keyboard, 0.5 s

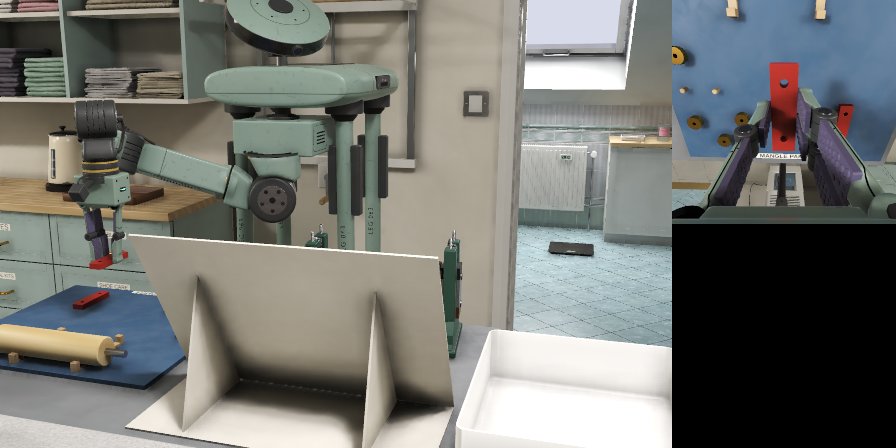R -425 354 1346, 1 100 0, -96 1 29, 24. Base. Camera 1358, 0 22 98, 100 1 0

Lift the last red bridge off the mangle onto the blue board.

> a119 f54 w19 e1 x6
